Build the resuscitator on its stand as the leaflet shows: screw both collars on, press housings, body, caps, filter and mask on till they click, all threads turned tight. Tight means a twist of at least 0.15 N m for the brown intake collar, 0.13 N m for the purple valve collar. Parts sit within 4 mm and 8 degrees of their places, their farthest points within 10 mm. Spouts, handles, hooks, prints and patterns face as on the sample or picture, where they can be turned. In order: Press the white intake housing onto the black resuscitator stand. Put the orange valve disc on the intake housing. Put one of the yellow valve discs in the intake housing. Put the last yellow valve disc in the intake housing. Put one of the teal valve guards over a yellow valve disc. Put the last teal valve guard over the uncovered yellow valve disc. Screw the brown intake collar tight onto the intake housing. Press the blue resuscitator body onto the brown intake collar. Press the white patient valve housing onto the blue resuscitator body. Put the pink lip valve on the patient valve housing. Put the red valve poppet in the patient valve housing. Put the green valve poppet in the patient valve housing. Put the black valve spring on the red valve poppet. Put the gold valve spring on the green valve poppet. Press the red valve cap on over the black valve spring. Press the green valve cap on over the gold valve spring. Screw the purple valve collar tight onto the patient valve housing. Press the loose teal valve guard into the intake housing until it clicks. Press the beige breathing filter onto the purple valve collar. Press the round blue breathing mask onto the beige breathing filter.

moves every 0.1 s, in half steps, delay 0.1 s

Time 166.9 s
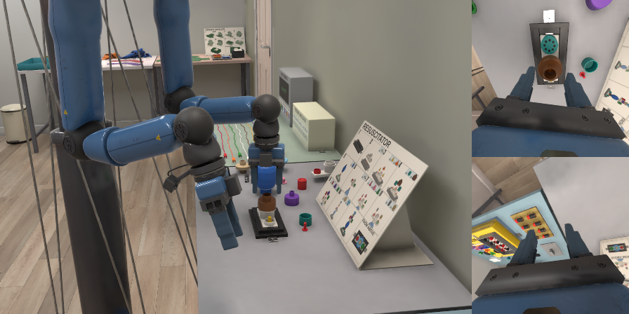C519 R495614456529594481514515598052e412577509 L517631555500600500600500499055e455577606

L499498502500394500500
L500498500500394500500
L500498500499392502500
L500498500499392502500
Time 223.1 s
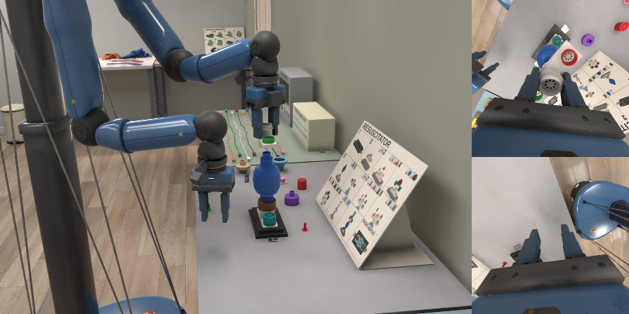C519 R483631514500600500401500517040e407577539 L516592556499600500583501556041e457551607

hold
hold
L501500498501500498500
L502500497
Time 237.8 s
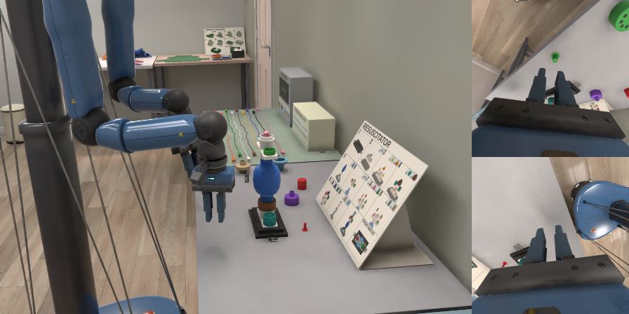C519 R483632514500600500401500517020e407577539 L466631583523594474574500567020e400576658

R500524500e500528500 L500524500e500528500
R500512500e500516500 L501514498e500516500
L500504500
hold
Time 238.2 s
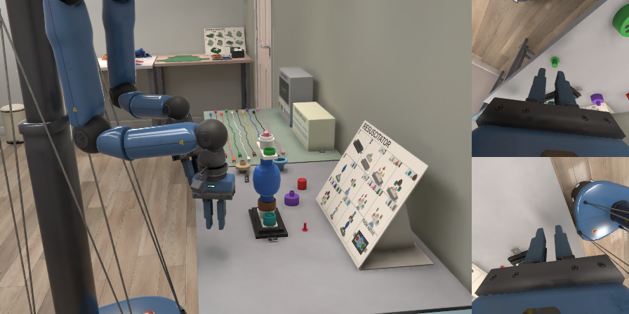C519 R483636514500600500401500517020e407582539 L466636583523594474574500567020e400582658

hold
hold
R515502506503502499500
R535504512504506498500
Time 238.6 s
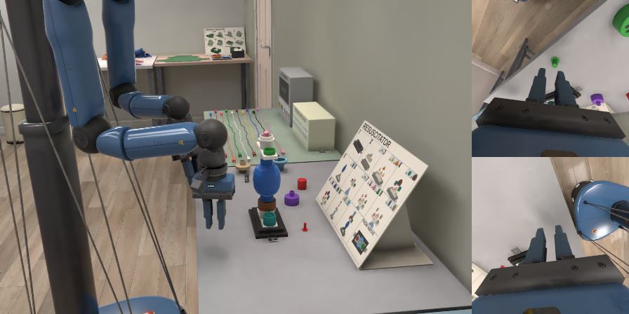C519 R483636514500600500401500517020e407582539 L466636583523594474574500567020e400582658

R554506520507510497500
R570506525511512495500
R582506532513514495500
R590508535515516496500
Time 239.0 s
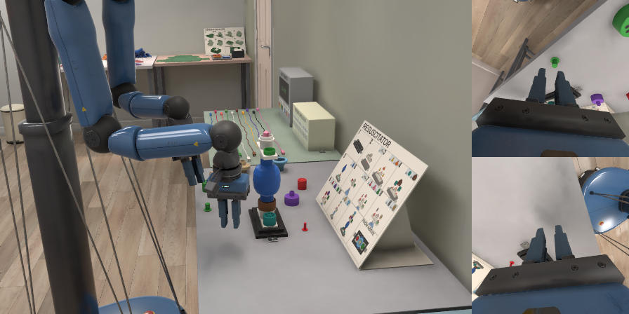C519 R494638518502600506403501523020e416581537 L466636583523594474574500567020e400582658

R595506535516518494500
R598506537516518494500
R598506537515518496500
R596508536515516496500
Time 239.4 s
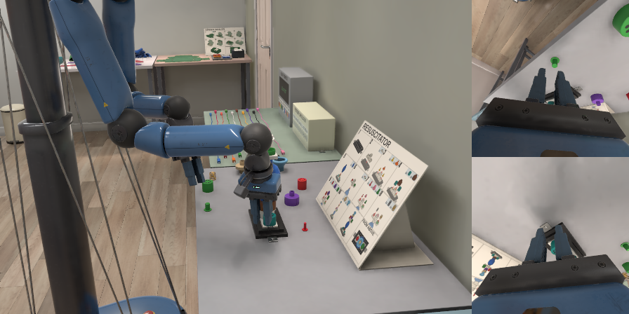C519 R515639527507598517407501536020e433577534 L466636583523594474574500567020e400582658

R594510540515516496500
R588512545512516496500
R567514550511514495500
R545514552507512493500
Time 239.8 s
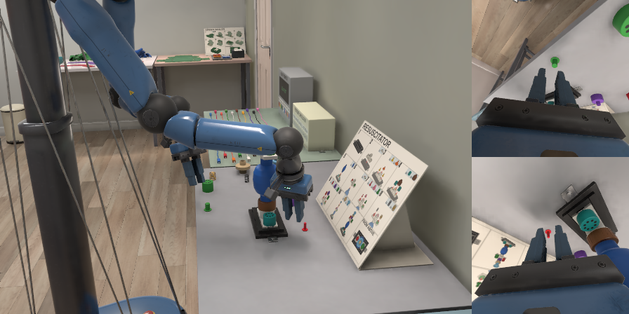C519 R536642536512596526412498547020e452567533 L466636583523594475574500567020e400582658

R524516543504510493500
R509516530502506494500
R501510513
hold
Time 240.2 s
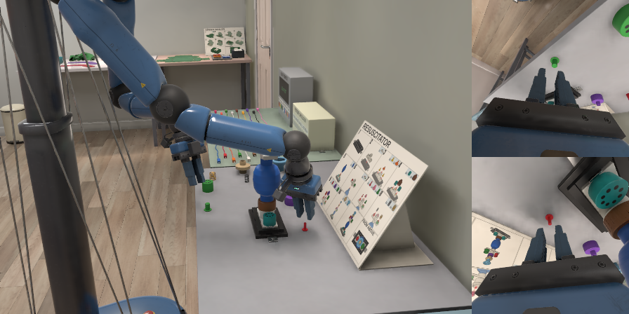C519 R543645545518594529416500554020e457564536 L466636583523594474574500567020e400582658

R500500500
hold
R500502500
R502510501
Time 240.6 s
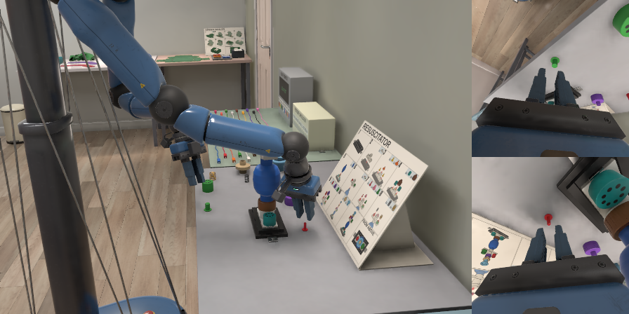C519 R543646546518594529416500554020e457564536 L466636583523594474574500567020e400582658

R502518501
R502522501
R500522500
R501512498
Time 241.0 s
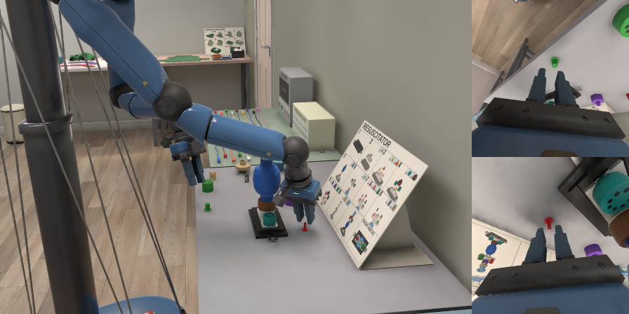C519 R543650546518594529416500554020e459562536 L466636583523594474574500567020e400582658

R500506500500502500500
hold
hold
R500498500500500500494
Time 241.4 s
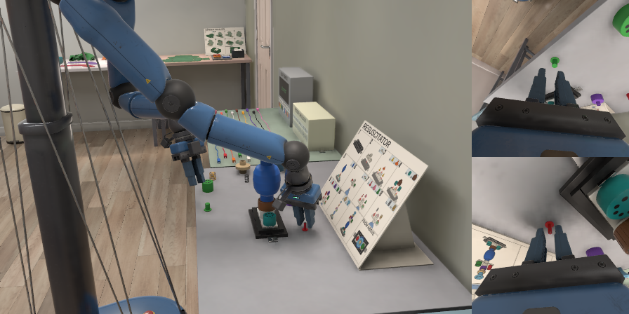C519 R543652546519594529416500554020e461561535 L466636583523594474574500567020e400582658

hold
hold
hold
hold
R498500499500500500495
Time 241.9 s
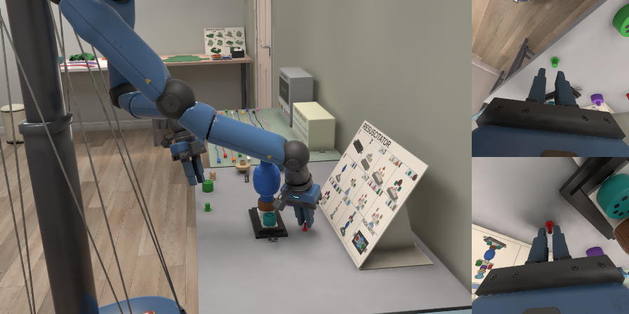C519 R543652546518594529416500554014e461561535 L466636583523594474574500567020e400582658

hold
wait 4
R499498502500500500503
R500498500500500500503
R500500500500500500503
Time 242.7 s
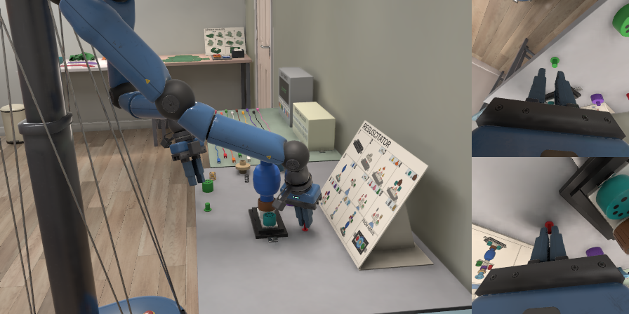C519 R543651546518594529416500554007e460561535 L466636583523594474574500567020e400582658

R500500500500500500497
hold
hold
hold
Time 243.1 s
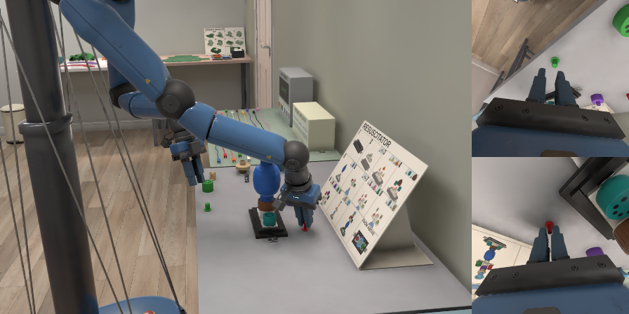C519 R543652546518594529416500554010e461561535 L466636583523594474574500567020e400582658

R500500500500500500497
R500500500500500500497
hold
hold
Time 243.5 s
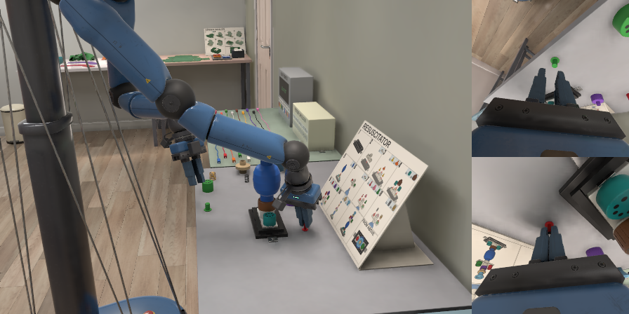C519 R543652546518594529416500554006e461561535 L466636583523594474574500567020e400581658

R500500500500500500505
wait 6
R502482501
R503462499502504501500
R507442500501510503500
R513424499500518507500
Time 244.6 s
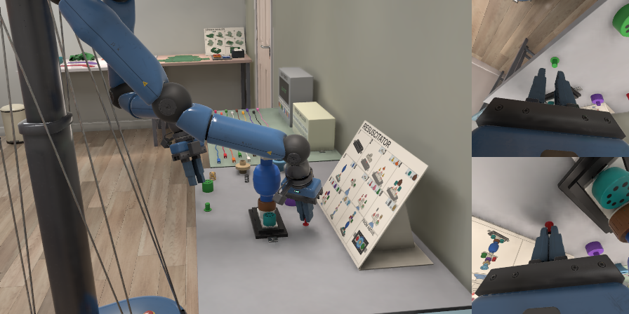C519 R544646545518594529417499556006e458563536 L466636583523594474574500567020e400582658

R512410503499524509500
R509400508500528507500
R494400515498532506500
R479402524498532503500
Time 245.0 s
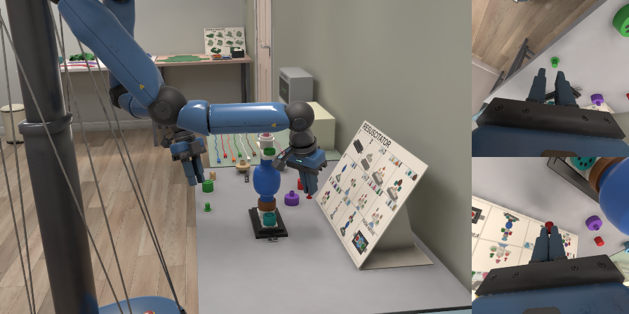C519 R546625547519595524430496571006e455565537 L466636583523594474574500567020e400582658

R468408534498530499500
R460412538498530499500
R455416542499530497500
R454420543499528494500
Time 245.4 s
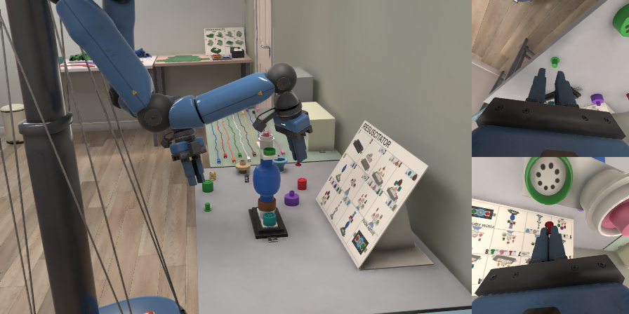C519 R538605554525595517449497586006e448570541 L466636583523594474574500567020e400582658

R446426543498528496500
R439434543499530497500
R436452537501528496500
R438472528499522497500
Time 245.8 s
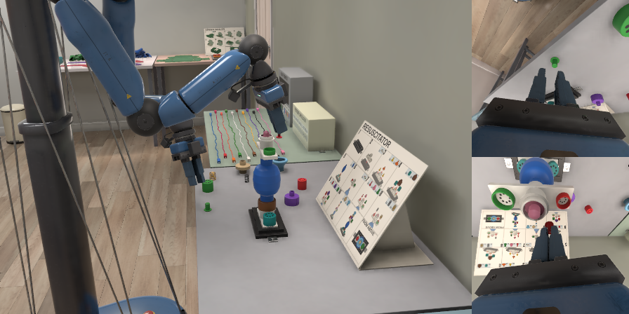C519 R526589563532594510470500595006e440574546 L466636583523594474574500567020e400582658

R454496517500514500500
R477514509500506500500
R493512503
R499504502
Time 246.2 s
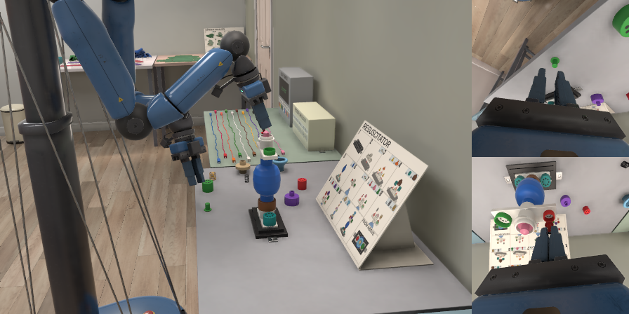C519 R517589566533594507479500598006e432577548 L466636583523594474574500567020e400582658

hold
hold
R500504500
R500506500
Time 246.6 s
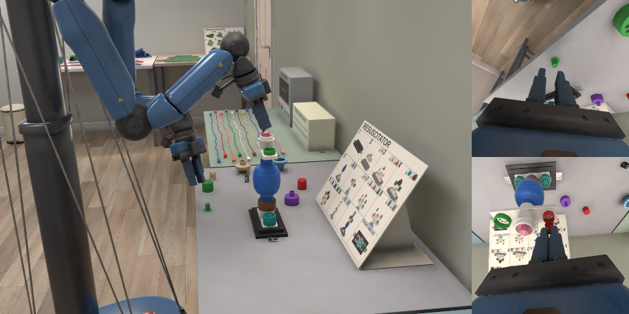C519 R517589567533594507478500598006e432577548 L466636583523594474574500567020e400582658

R498510499
R500516500
R500518500
R500516500
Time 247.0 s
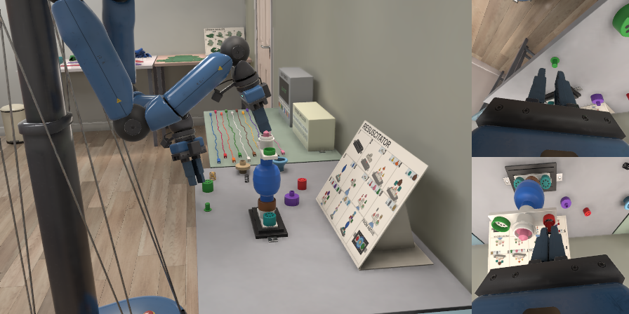C519 R517592567533594507478500598006e431577547 L466636583523594474574500567020e400582658

R499516502
R499516502
hold
R498502499
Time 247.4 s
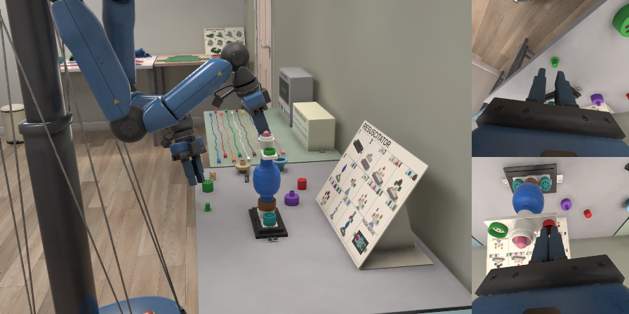C519 R517595567533594507478500598006e429578547 L466636583523594474574500567020e400582658

hold
hold
R501502498500502500510
R501502498500502500506
R500502500
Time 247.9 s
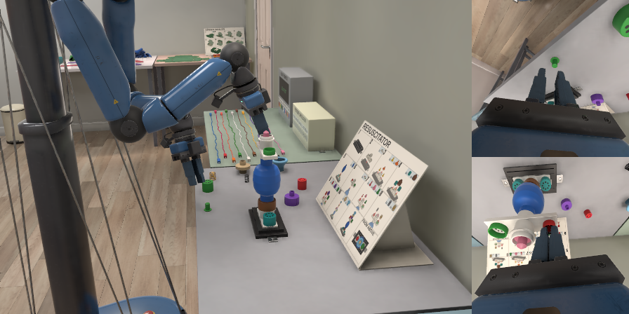C519 R517595567534594507479500598006e429578547 L466636583523594474574500567020e400581658

hold
R500498500 L501500498
R500486500 L509510494505500503500
R495470497 L518524491509500508506
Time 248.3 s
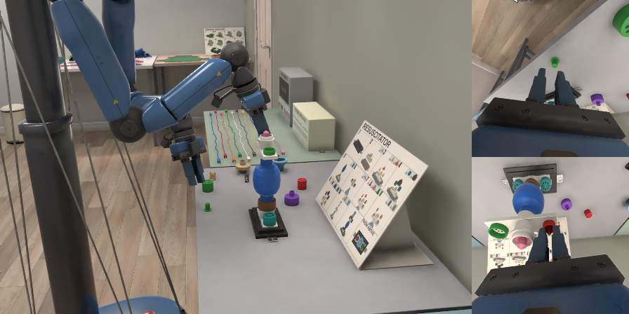C519 R517595567534594507479500598012e429578547 L466636583523594474574500567020e400582658

R474470485 L526534486512500511500
R449480468497500501500 L529538486515500513500
R435496449494500501500 L523534487514500512500
R431508434493502500500 L514524490507500507500
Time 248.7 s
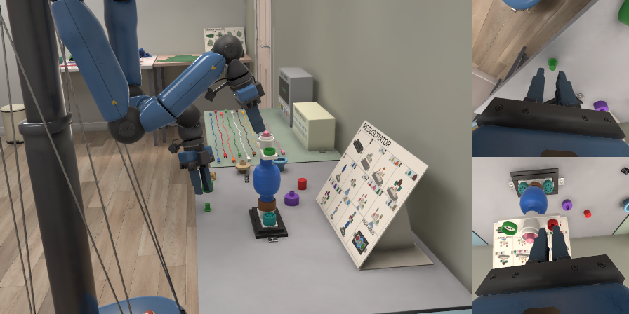C519 R511590563534594506479501598012e426579546 L472643581515597483574500567026e408582649

R431516427493502500500 L505512496503500502500
R435520425492502502500
R435520425492502502500 L500500500
R434520426492500502500
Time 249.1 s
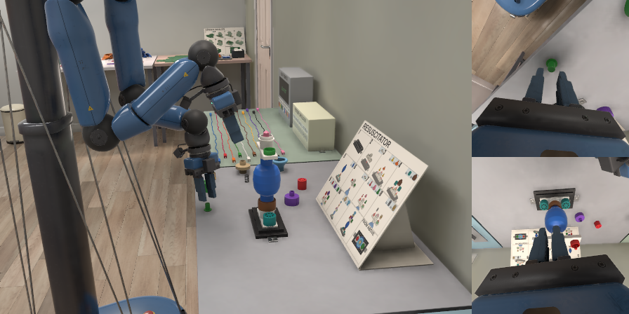C519 R496593547534594501480506598012e410582541 L474647579512598487574500567026e412582645

R434520426490500500500
R436520427490502500500
R439520430492502502500
R444518436492502502500
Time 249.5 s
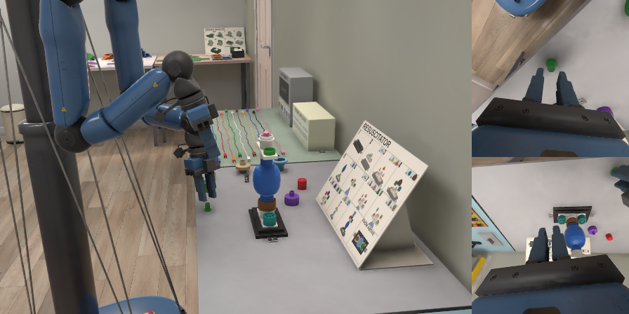C519 R482597531533594495481512597012e393582542 L474647579512598487574500567026e412582645

R455514448493502500500
R468512461494502501500
R486508478
R497502493
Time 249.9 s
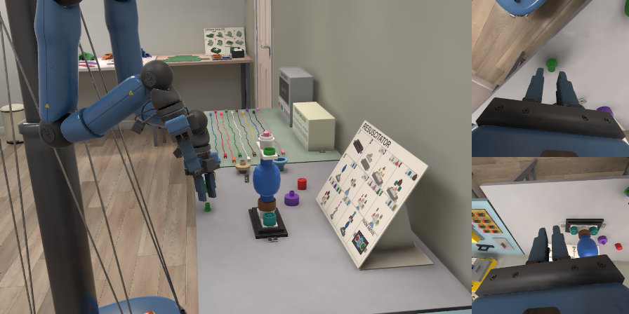C519 R471600519533594490482517597012e384580547 L474647579512598487574500567026e412582645

hold
hold
L499510502
L501520503
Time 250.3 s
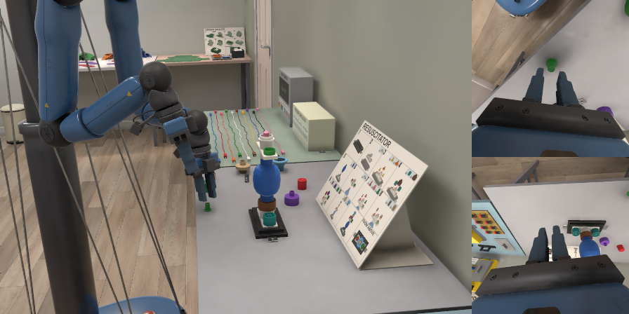C519 R471601518532594489482517597012e383580547 L474647579512598487574500567026e412582645

R500500500 L502522501
L500520500
L500514500
L500506500
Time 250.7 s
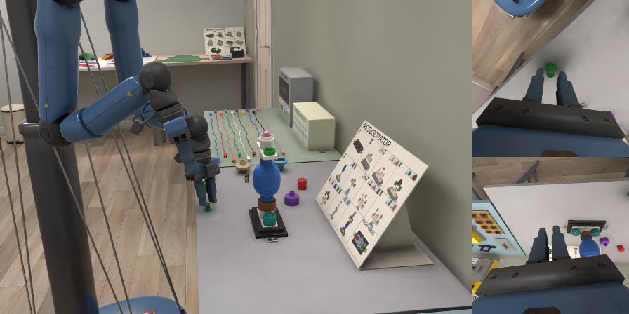C519 R471601518532594489482517597012e383580547 L474651579512598487574500567026e412582644

hold
hold
L500500500502500501494
hold
